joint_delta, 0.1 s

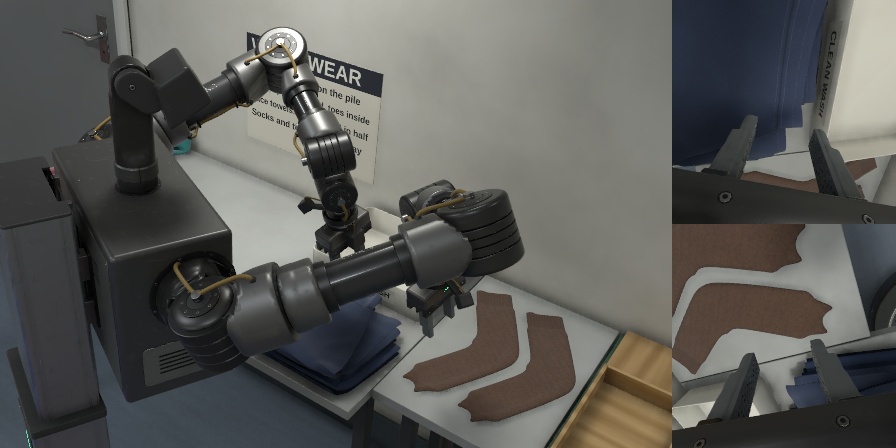R joints 114 23 -120 110 -59 0 71, 551 -162 911, 25 6 -97, -93 -25 -26, 50. L joints 114 5 -114 113 -68 0 121, 491 71 911, 25 7 -97, 93 25 26, 51. Torso joints 666. Base. Camera -219 -1044 1847, 44 72 -54, 87 -49 5

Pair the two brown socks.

R499500500498501501498500 L500500500498500501498500 B500500500
